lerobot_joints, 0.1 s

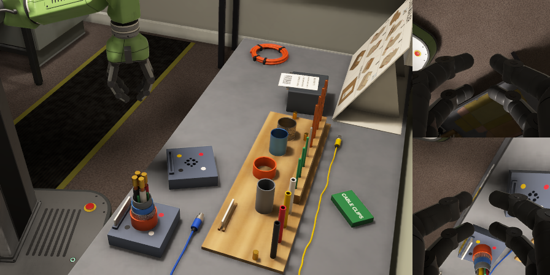R joints 6 -33 86 53 50 -135 32, 444 -235 1018, 0 0 -100, 98 22 0, 15, tips 18 -16 147, 18 16 147, -18 16 147, -18 -16 147. L joints 54 35 -24 98 124 143 -75, 351 574 959, 1 -1 -100, 82 58 0, 15, tips 18 16 147, 18 -15 147, -18 -15 147, -18 15 147. Torso joints 847. Base. Camera 663 -1195 1626, -4 79 -61, 100 5 0
{"right_j1.pos": 5.8, "right_j2.pos": -32.8, "right_j3.pos": 85.6, "right_j4.pos": 53.3, "right_j5.pos": 50.0, "right_j6.pos": -134.7, "right_j7.pos": 31.9, "right_grip.pos": 12, "right_thumb_x.pos": 18.4, "right_thumb_y.pos": -15.7, "right_thumb_z.pos": 146.5, "right_index_x.pos": 18.4, "right_index_y.pos": 15.7, "right_index_z.pos": 146.5, "right_middle_x.pos": -18.4, "right_middle_y.pos": 15.7, "right_middle_z.pos": 146.5, "right_ring_x.pos": -18.4, "right_ring_y.pos": -15.8, "right_ring_z.pos": 146.5, "left_j1.pos": 54.3, "left_j2.pos": 35.4, "left_j3.pos": -23.6, "left_j4.pos": 98.2, "left_j5.pos": 124.5, "left_j6.pos": 142.7, "left_j7.pos": -74.9, "left_grip.pos": 12, "left_thumb_x.pos": 18.4, "left_thumb_y.pos": 15.5, "left_thumb_z.pos": 146.6, "left_index_x.pos": 18.4, "left_index_y.pos": -15.4, "left_index_z.pos": 146.8, "left_middle_x.pos": -18.4, "left_middle_y.pos": -15.4, "left_middle_z.pos": 146.8, "left_ring_x.pos": -18.4, "left_ring_y.pos": 15.4, "left_ring_z.pos": 146.8, "t1.pos": 846.8, "forward.pos": 0.0, "left.pos": 0.0, "turn_left.pos": 0.0}

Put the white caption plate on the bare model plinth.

{"right_j1.pos": 5.7, "right_j2.pos": -32.1, "right_j3.pos": 85.4, "right_j4.pos": 52.8, "right_j5.pos": 50.0, "right_j6.pos": -134.7, "right_j7.pos": 32.0, "right_grip.pos": 13, "right_thumb_x.pos": 18.4, "right_thumb_y.pos": -15.8, "right_thumb_z.pos": 146.5, "right_index_x.pos": 18.4, "right_index_y.pos": 16.0, "right_index_z.pos": 146.6, "right_middle_x.pos": -18.4, "right_middle_y.pos": 16.1, "right_middle_z.pos": 146.7, "right_ring_x.pos": -18.4, "right_ring_y.pos": -16.1, "right_ring_z.pos": 146.6, "left_j1.pos": 54.0, "left_j2.pos": 35.7, "left_j3.pos": -23.6, "left_j4.pos": 97.6, "left_j5.pos": 124.6, "left_j6.pos": 142.4, "left_j7.pos": -74.5, "left_grip.pos": 12, "left_thumb_x.pos": 18.4, "left_thumb_y.pos": 16.2, "left_thumb_z.pos": 145.9, "left_index_x.pos": 18.4, "left_index_y.pos": -15.7, "left_index_z.pos": 146.9, "left_middle_x.pos": -18.4, "left_middle_y.pos": -15.7, "left_middle_z.pos": 146.9, "left_ring_x.pos": -18.4, "left_ring_y.pos": 15.7, "left_ring_z.pos": 146.9, "t1.pos": 846.8, "forward.pos": 22.7, "left.pos": 6.2, "turn_left.pos": -1.8}
